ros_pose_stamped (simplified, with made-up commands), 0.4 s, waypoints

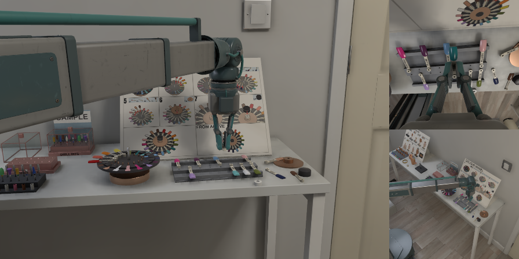R 694 -474 64, 2 0 -100, -1 -100 0, 6. Base. Camera -156 -327 323, 96 -9 -25, -9 -100 -1
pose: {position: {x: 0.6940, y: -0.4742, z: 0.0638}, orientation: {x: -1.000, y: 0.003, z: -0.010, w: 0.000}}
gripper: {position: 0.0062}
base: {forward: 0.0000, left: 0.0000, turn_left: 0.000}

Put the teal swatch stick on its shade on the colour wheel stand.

pose: {position: {x: 0.6957, y: -0.3043, z: 0.0969}, orientation: {x: -0.989, y: 0.140, z: -0.057, w: -0.009}}
gripper: {position: 0.0037}
